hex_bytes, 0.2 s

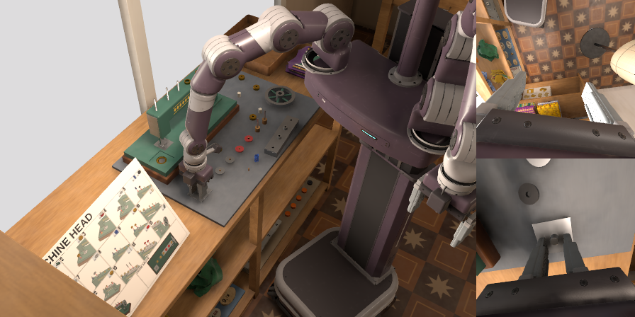R -136 1193 968, -1 100 0, 84 1 -55, 27. L 388 799 566, 0 100 0, 61 0 -79, 94. Base. Camera 1230, -1 73 68, 100 1 0

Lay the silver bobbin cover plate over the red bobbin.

8017FC8007F87F6800B57800800800800800800000800800800
